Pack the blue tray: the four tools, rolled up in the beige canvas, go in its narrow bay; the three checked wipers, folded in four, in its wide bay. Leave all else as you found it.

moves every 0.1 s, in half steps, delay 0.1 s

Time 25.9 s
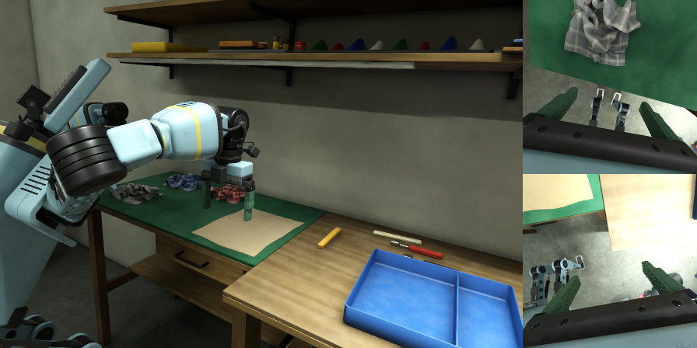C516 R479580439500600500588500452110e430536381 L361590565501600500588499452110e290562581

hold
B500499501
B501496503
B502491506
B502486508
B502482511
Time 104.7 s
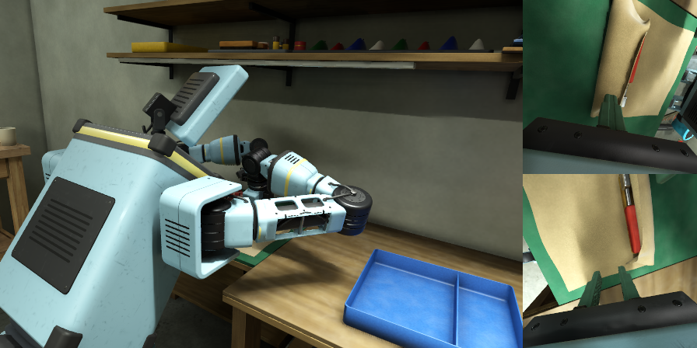C516 R501611505509596525552474581031e554575443 L490617550489595470448468420000e421575554

L503512503
hold
L500500500
hold
L499500498e496492502
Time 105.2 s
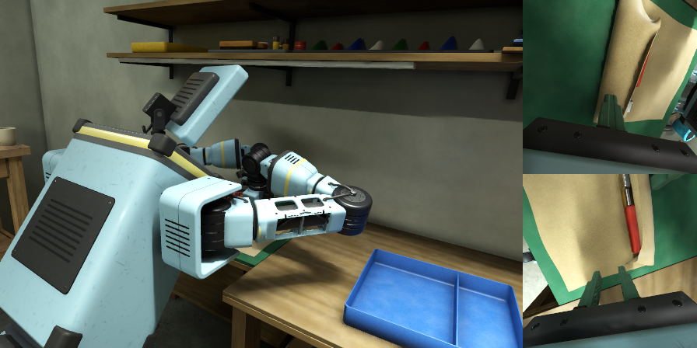C516 R501611505509596525552474581031e554575443 L491619550489595470448469420000e421576554

L494500492
L489500483
L487500479
L487500479
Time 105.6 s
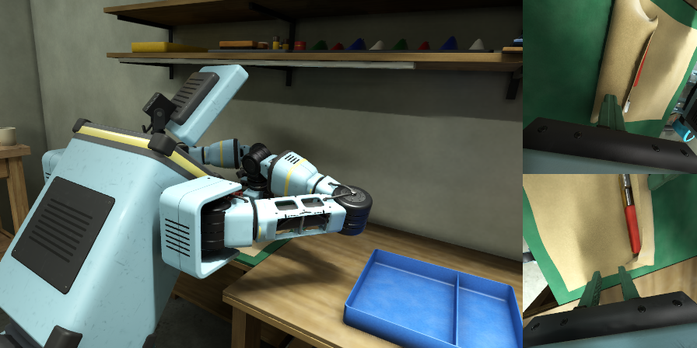C516 R501611505509596525552474581031e554575443 L489619548489595470448469420000e419576556

L485500480
L484500478
L486500478
L487500479
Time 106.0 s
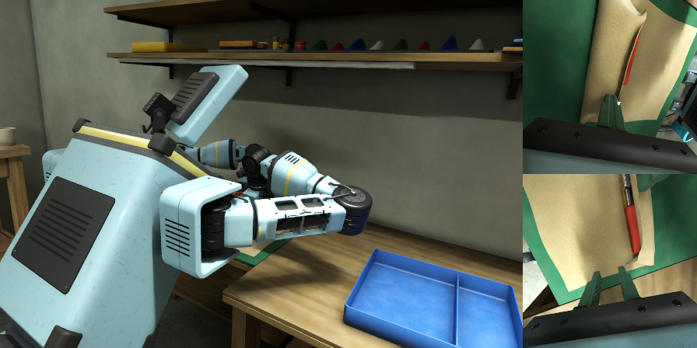C516 R501611505509596525552474581031e554575443 L486619543489595470449469420000e415577559

L487500479
L487500479
L487500479
L487502479
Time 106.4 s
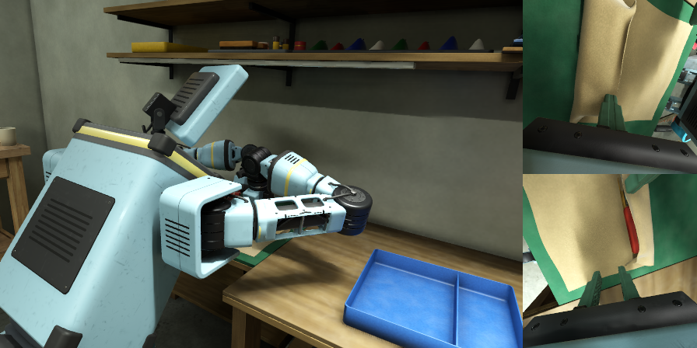C516 R501611505509596525552474581031e554575443 L483619538489595470448469420000e413578560

L488506481
L488510481e492500506
L489512483
L492510486
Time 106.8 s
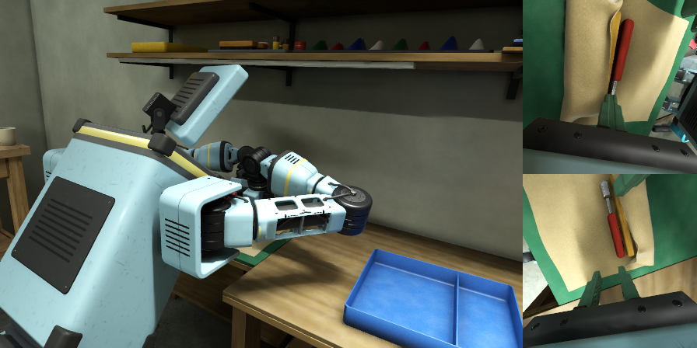C516 R501611505509596525552474581031e554575443 L480621534489595470448469420000e411578562

L495508493
hold
hold
hold
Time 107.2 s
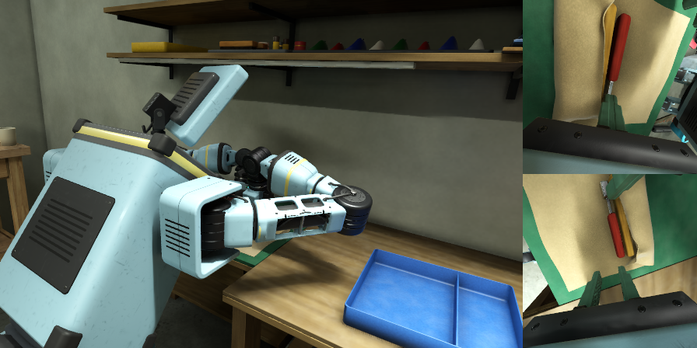C516 R501611505509596525552474581031e554575443 L480622533489595470448469420000e410579562

L500484500506500498500
L498466501512500493516
L483456507519502488500
L467452514521502487538
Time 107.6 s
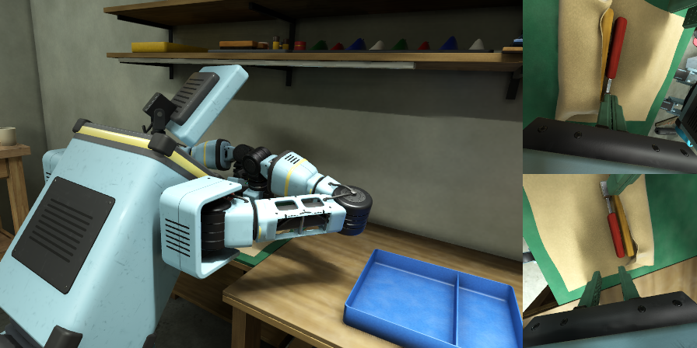C516 R501611505509596525552474581031e554575443 L478616533494598479447479418015e407574563

L455456517519500488500
L449466519517500489523
L454474515514500492500e451476517
L462478512510500493508e457474512
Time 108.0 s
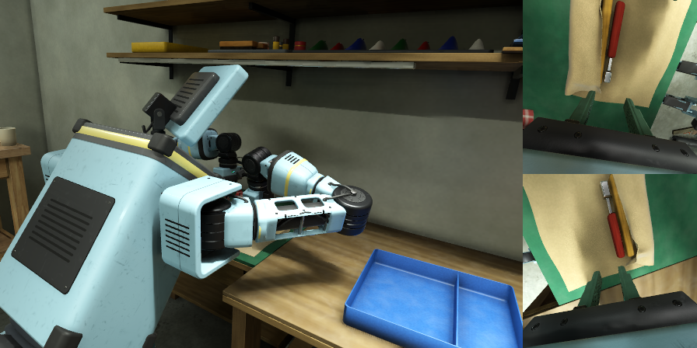C516 R501611505509596525552474581031e554575443 L468608537503600492446495416052e396569568

L472482510508500494500e466482508
L480488509506500498500e476492506
L489494505e488496503
Le496500502
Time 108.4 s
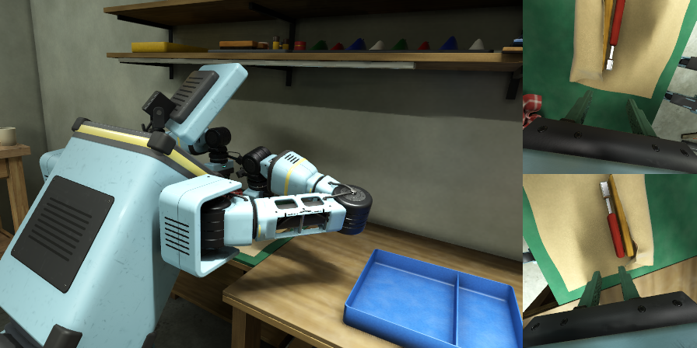C516 R501611505509596525552474581031e554574443 L463605539505600496445500416060e390566569

L500498500500500500500
hold
R502498504498500501500 L503500501500500500494
R514504512494502502500 L507508506501498502500
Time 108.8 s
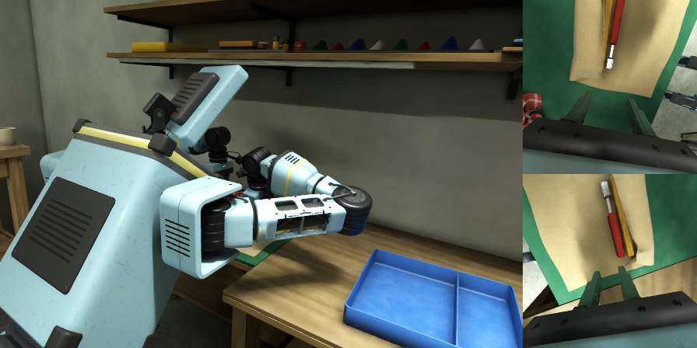C516 R501611505508597525552475581031e554575443 L463605539506600496445500416060e390566569

R526508521489506505496 L512518512503498501481
R539510536483508507500 L519526518503496503500
R550512546480510509500 L525532522504496505468
R555514548478510509500 L526536526502496506500
